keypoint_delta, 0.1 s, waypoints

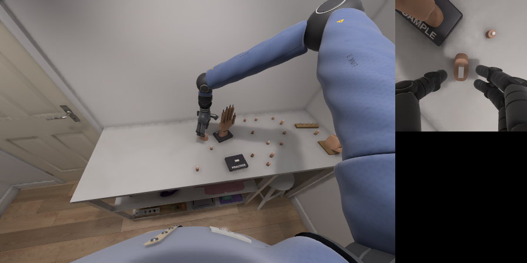R 43 672 609, 1 100 0, -43 0 -90, 52, tips 0 -38 177, 15 37 178, -15 37 178. Base. Camera 1608, 0 75 67, 100 0 0

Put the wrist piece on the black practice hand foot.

R500513500502501504498500496t500500500i500500500m500500500 B500500500
